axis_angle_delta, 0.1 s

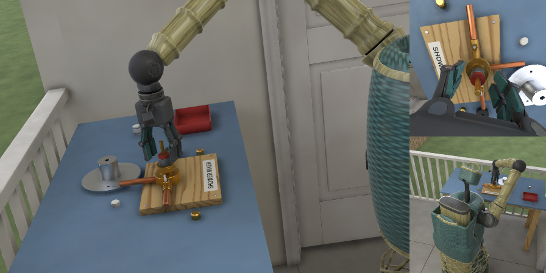R 709 55 107, 0 0 -100, 99 -12 0, 63. Base. Camera 163 1272 702, 30 -87 -39, -95 -27 -15

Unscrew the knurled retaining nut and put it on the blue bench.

position: 0.0 0.0 -2.2; rotation: 0.28 -0.49 0.82 0.1
